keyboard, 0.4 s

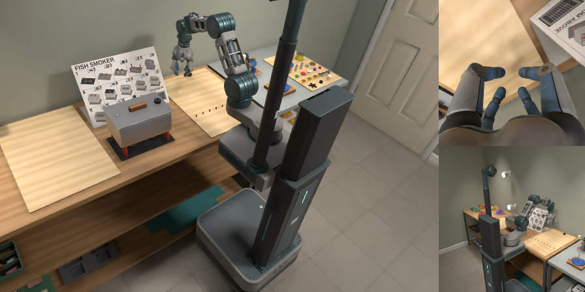R -123 928 1573, -6 99 9, -72 -11 69, 44, tips 0 -31 158, 32 0 157, 0 32 157, -32 0 158. Base. Camera 1063, 6 68 73, 100 -9 0

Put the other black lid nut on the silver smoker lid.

> d16 f33 w78 i3 q16 l1
